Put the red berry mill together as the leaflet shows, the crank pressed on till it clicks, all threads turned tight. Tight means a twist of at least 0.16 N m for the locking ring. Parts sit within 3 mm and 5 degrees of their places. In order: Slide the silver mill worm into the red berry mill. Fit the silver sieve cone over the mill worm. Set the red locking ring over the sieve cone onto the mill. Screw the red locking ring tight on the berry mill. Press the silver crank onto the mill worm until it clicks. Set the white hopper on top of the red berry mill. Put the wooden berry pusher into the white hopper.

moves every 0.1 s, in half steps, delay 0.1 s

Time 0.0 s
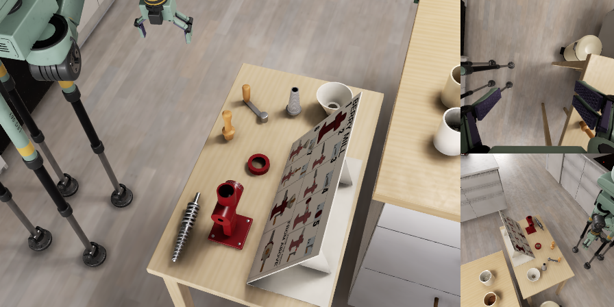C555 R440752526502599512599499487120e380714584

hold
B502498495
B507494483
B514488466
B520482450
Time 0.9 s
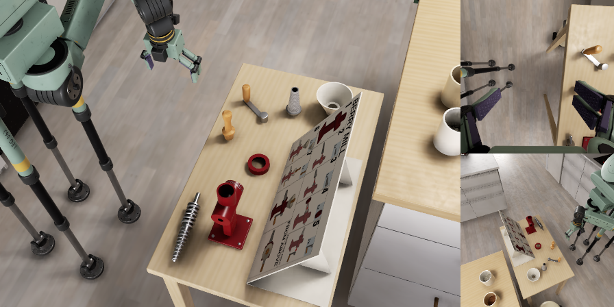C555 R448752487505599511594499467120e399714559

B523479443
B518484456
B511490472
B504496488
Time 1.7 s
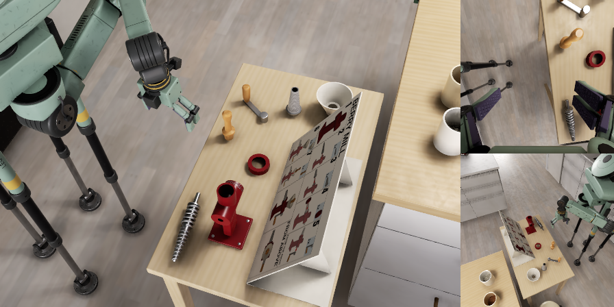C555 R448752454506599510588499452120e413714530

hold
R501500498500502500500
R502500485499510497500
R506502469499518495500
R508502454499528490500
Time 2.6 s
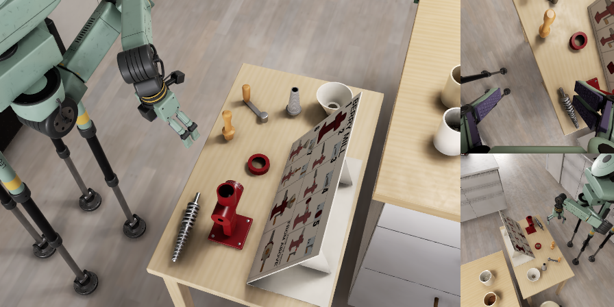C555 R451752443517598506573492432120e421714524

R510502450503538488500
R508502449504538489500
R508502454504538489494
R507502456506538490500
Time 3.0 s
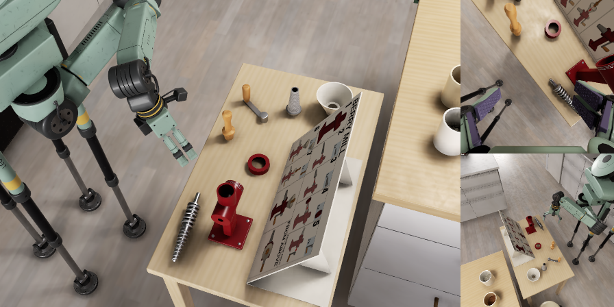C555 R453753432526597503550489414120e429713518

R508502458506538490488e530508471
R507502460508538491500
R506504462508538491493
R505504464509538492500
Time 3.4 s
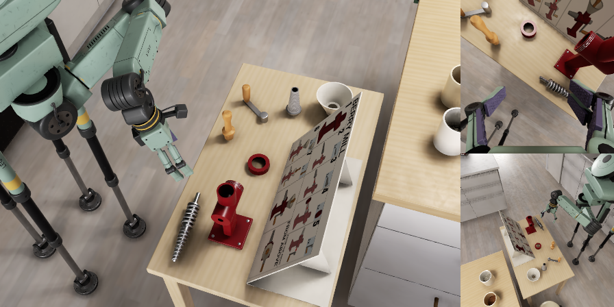C555 R455753423533594500525491404107e435714512

R504504465510538494491
R506502466510538494500
R505502468511538493491
R503504471513538494500
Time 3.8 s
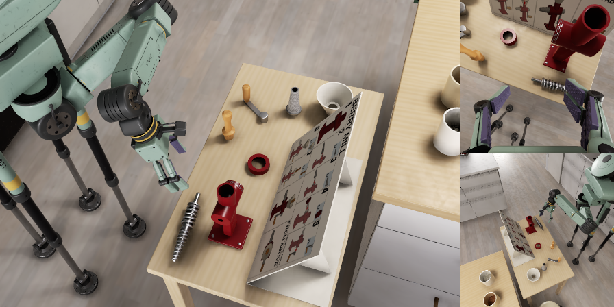C555 R456754416537593497497498400096e440714506

R502504473514538496491
R503504474514538496500
R503504474514538496491
R501504475513536498500
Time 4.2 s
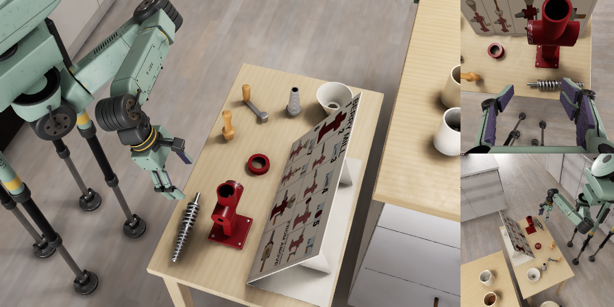C555 R457755410539592496471508405084e443714501

R500504477514536499490
R499504478514538499500
R499506478515538502491
R499506481514536504500
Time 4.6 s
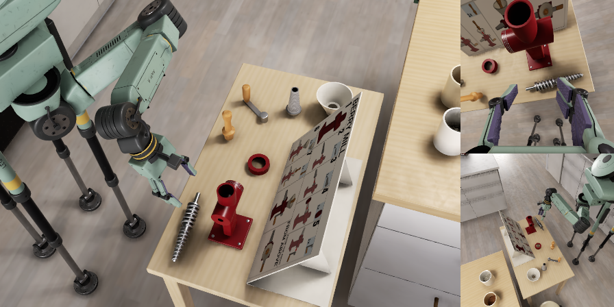C555 R457756405538592495447518417071e446714497

R498506480514536504492
R498506480514536504500e517512475
R498506480516538505496
R498508480515538506500
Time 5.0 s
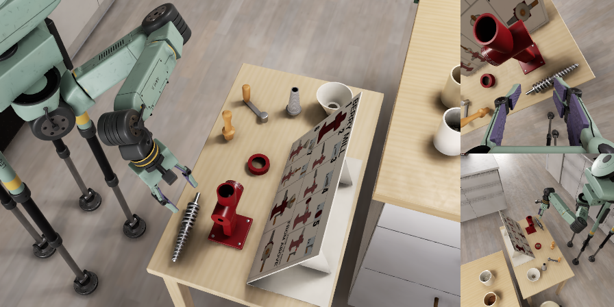C555 R456757401535594495427524436059e449716492

R497508482515536506500
R495508481514536508500
R495508481511536509500
R496508479512536511500
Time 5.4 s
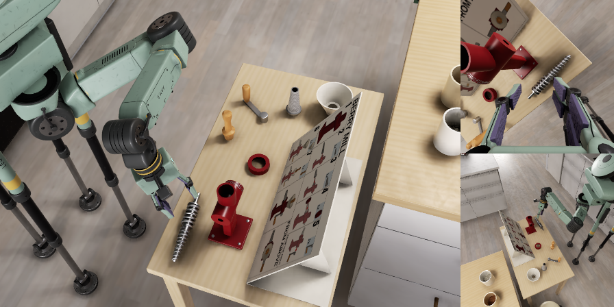C555 R456758397529596497412525460058e452718487

R496508479512536511500e506496478
R494508478512536511500e500482479
R493508480511536513500e502490476
R492510477510536515500
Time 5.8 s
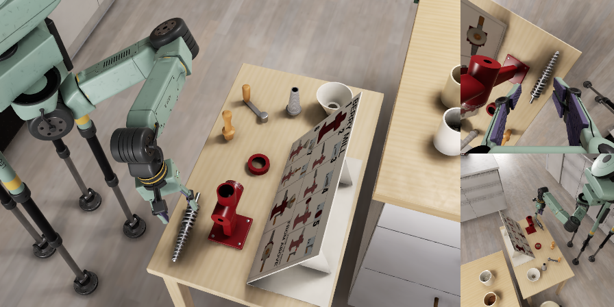C555 R455760393520598499403520486058e453717482

R495510476507536516500
R493510475509536517500
R492510477507532516500e508502470
R493510480505526515500e500486479
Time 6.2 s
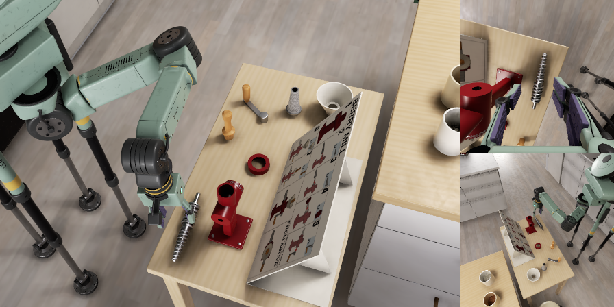C555 R454762388509600501401509513058e456720475

R497506485503520511500e499488486
R498504492
R499500497501504503500
hold
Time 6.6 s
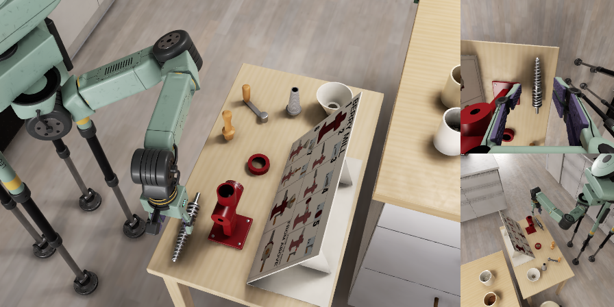C555 R453764385501600503404500527058e456718472

R500500500
R500504500
R498522499
R497542501498502499500
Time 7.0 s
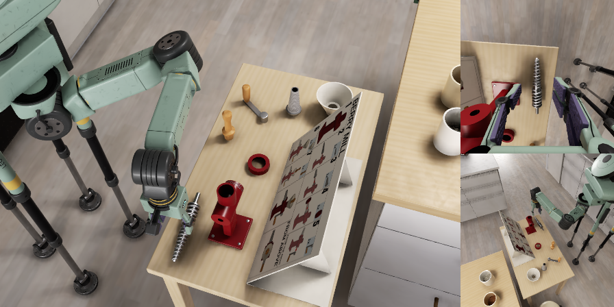C555 R453764385501600504404500528058e456718472

R497558501
R500560500
R500554500
R499546502
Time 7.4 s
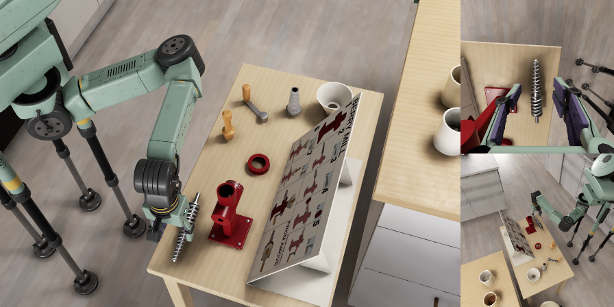C555 R452774385501600503404500529058e458723473

R499540502
R500538500
R502536501
R500532500500502500500
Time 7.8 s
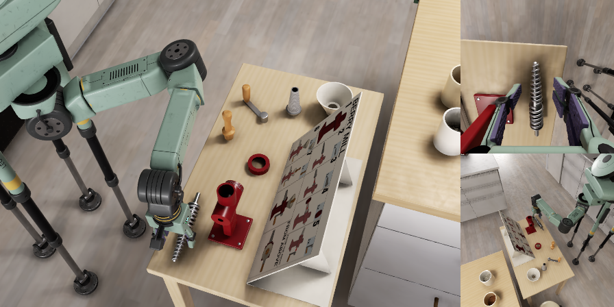C555 R452783385501600503404500529058e458727473

R500520500
hold
hold
R500498500500500500460
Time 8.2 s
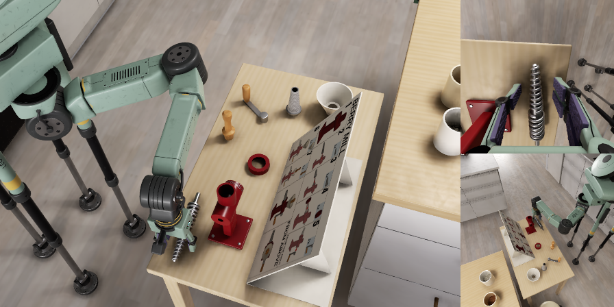C555 R452787385501600503404500529058e459730473

R502500501500500500460
R502500501500500500460
R500500500500500500460
R500500500500500500460
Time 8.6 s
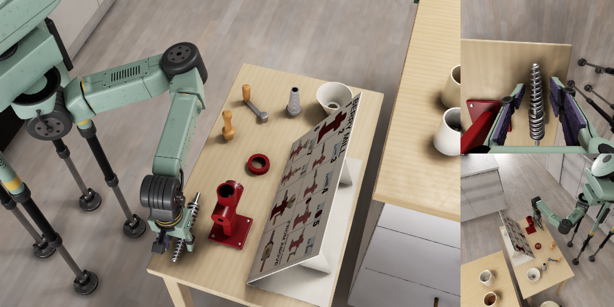C555 R452787385501600503404500529042e459729473

R500500500500500500466
hold
hold
hold
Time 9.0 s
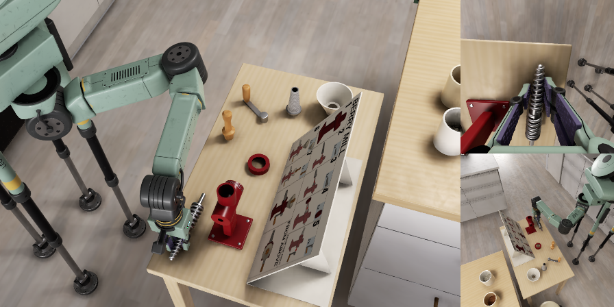C555 R452787385501600503404500529024e459729473

hold
R500496500
R500476500
R499454502
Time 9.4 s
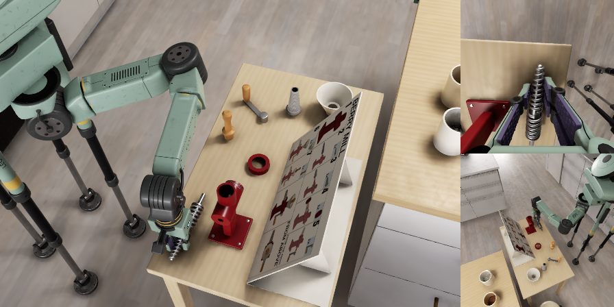C555 R452787385501600503404500529023e459729473

R499444502
R500448500
R500468500
hold
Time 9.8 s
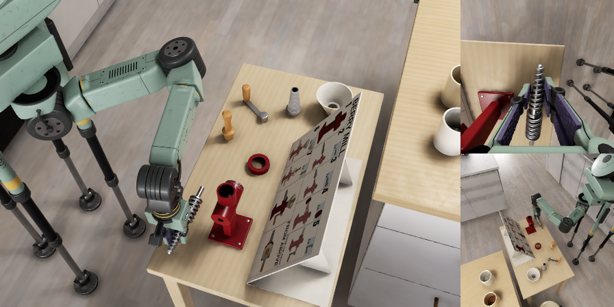C555 R452778385501600503404500529023e458725473

R500498500
hold
R500498500498498499500
R500496512496492495500
R499494525491486492500
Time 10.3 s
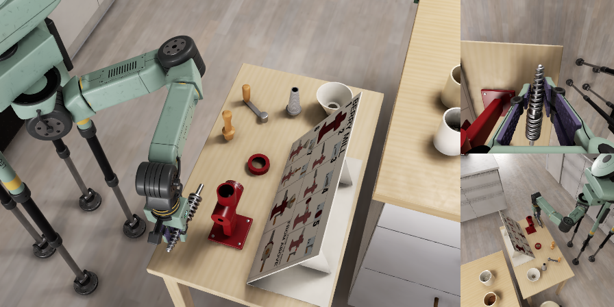C555 R452776385501600502404500529023e458724474

R501488538484478491500
R504486544480472491500
R508486546480470491500
R509486544481470493500
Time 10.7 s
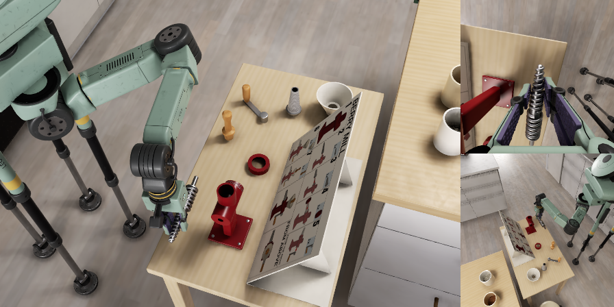C555 R453774392508599492401509514023e454724486

R512486544481468496500
R514486543480466498500
R517486542480466498500
R518484541482466499500
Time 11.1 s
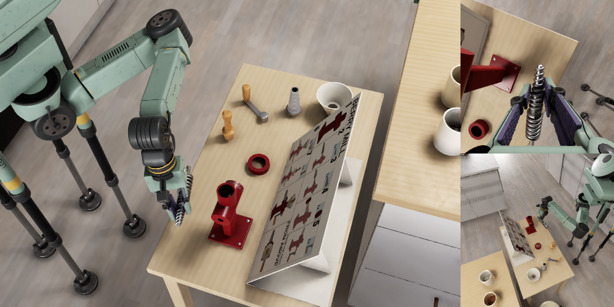C555 R455772401515597481401513490023e447726502

R520484537483466502500
R519486534483466502500
R521486535482466503500
R521486535482466503500
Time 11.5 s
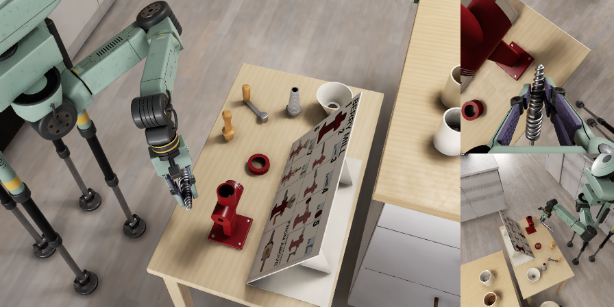C555 R459769409520594472407510464023e439730514

R524486535482466503500e467530541
R523488532484466504500e470526536
R524488530484466507500e471518530
R524488530483464509500e469512530
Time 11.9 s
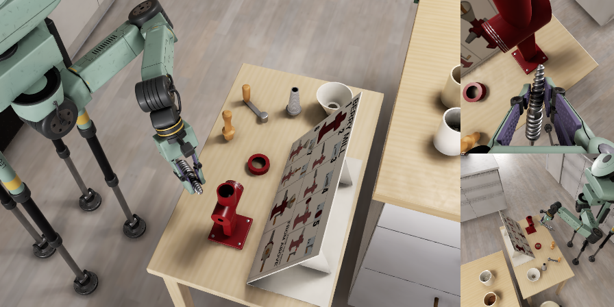C555 R463766416526590465418501443023e432735523

R525488528482464508500
R525488528484466507500
R526490527484466507500
R524488526483466509500
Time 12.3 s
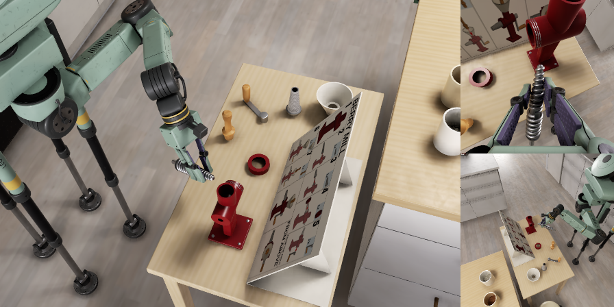C555 R468764422530587461435489425023e426738528

R523490525483466509500
R524490526483464509500
R524492523485466510500
R525492521484466512500
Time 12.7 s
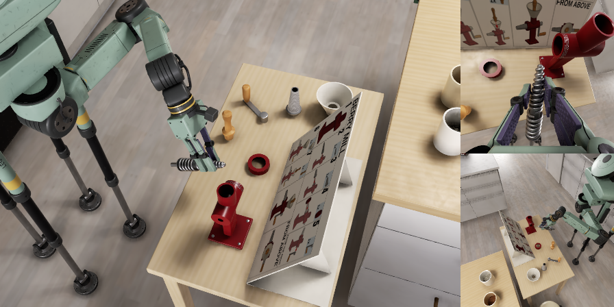C555 R473762427535584459456476413023e421740532

R525492521484466512500
R525492521483466509500
R525492521483464509500
R523494520485466510500
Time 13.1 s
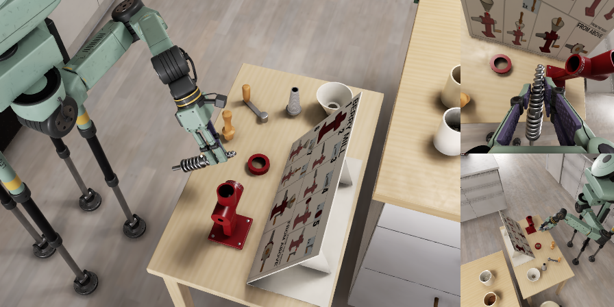C555 R478760432539582458480463409023e418742534

R524494518485466510500
R524494518485466510500
R522494517485466510500
R522496517482464511500
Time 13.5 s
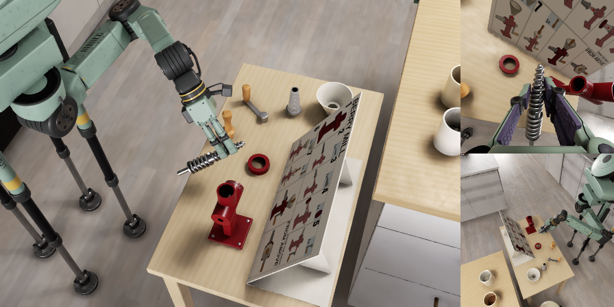C555 R483759435544580459505452412023e416742535

R521496515483466509500
R521496515483466509500
R521496515483466509500
R521498515483464509500
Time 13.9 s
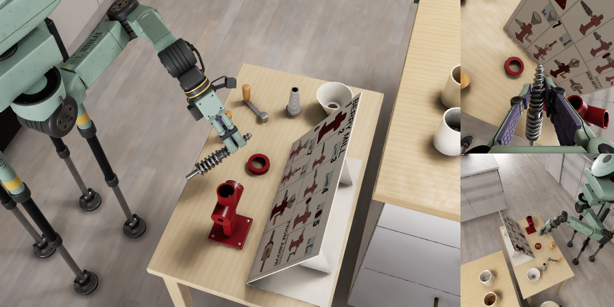C555 R488759439549578461529444423023e415742536

R520498514483466509500
R520498514483466509500
R520498514483464509500
R519500511484464507500
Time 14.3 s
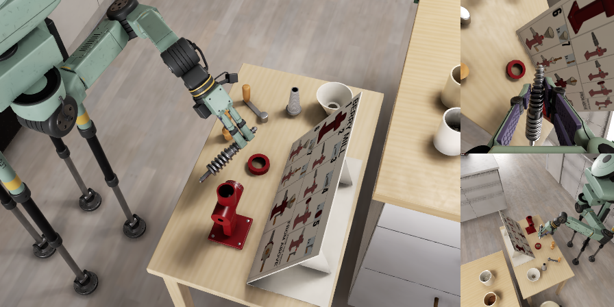C555 R492758442553577465550438440023e414742536

R517500510484466507500
R517500510483466506500
R517500510483466506500
R516502509484466504500
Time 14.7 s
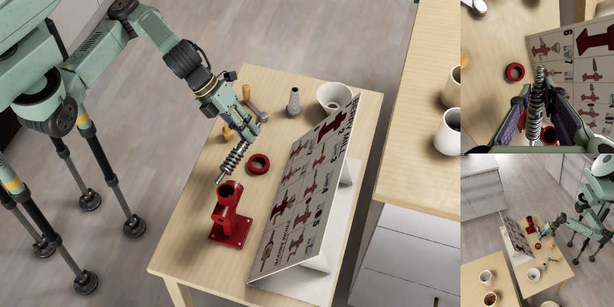C555 R496758444558576470565435462023e415741535

R512502507488472505500
R510500503491480504500
R505500503495490501500
hold
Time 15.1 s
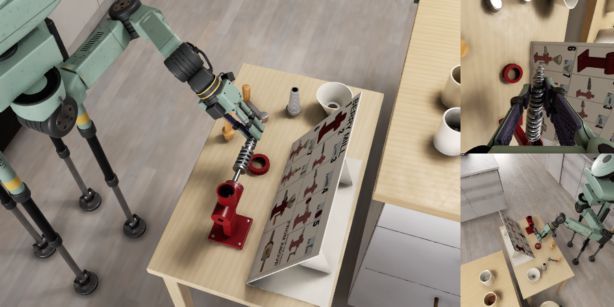C555 R499759445561575475573434482023e416741534

R499498502
hold
hold
hold
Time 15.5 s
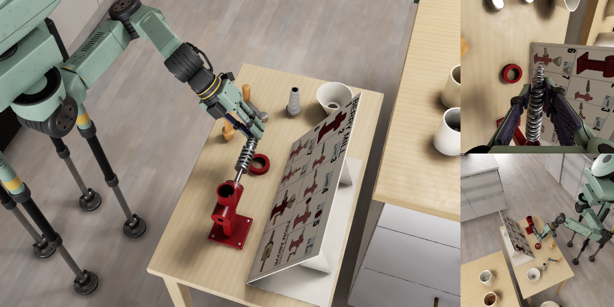C555 R499759446562575475573434484023e416741535

R493498480
R486498460497500501500
R482498448
R481500450
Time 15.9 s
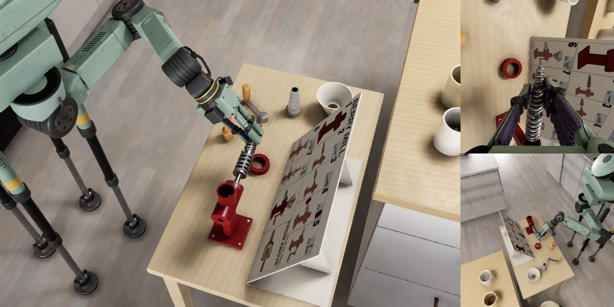C555 R497759441561575475574434484023e419740533

R483498458
R484498463
R487498467
R487500467
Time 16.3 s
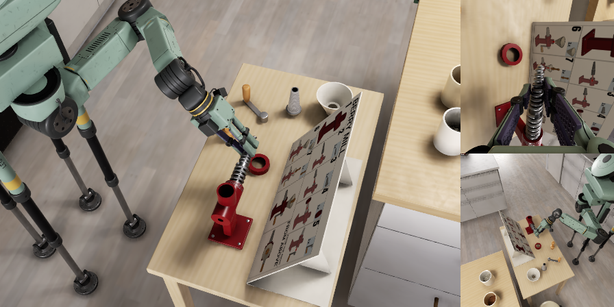C555 R494759432561575475574434484023e424737529

R487500467
R488498465
R488498465
R487498467
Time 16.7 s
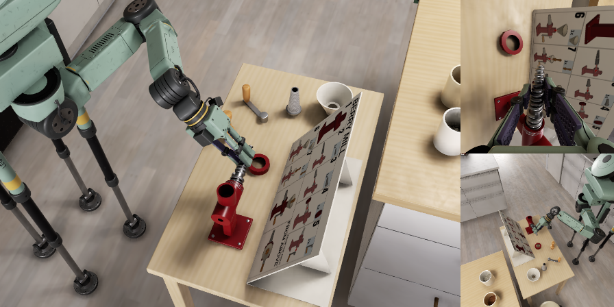C555 R492759425561575475574434484023e429735525

R487500467
R487500467
R487500467
R488498470
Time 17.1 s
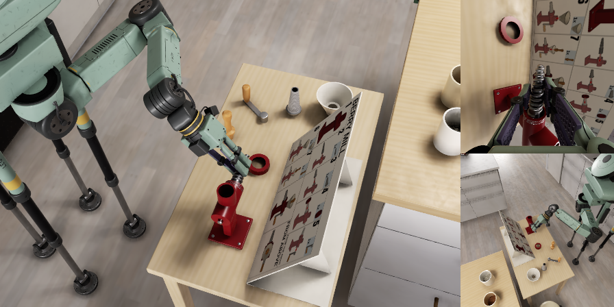C555 R489759418561575475574434484023e433733521

R492498482
hold
hold
R499500495500500500524
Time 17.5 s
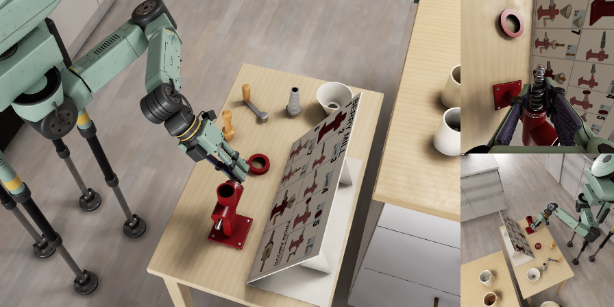C555 R488759416562575475574434484023e436731518

hold
hold
hold
hold
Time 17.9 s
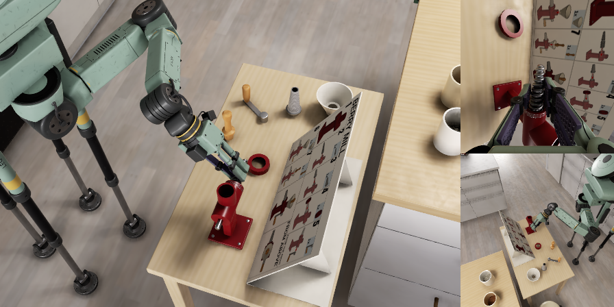C555 R488759416562575476574434484023e436731518

R498500496
hold
hold
hold
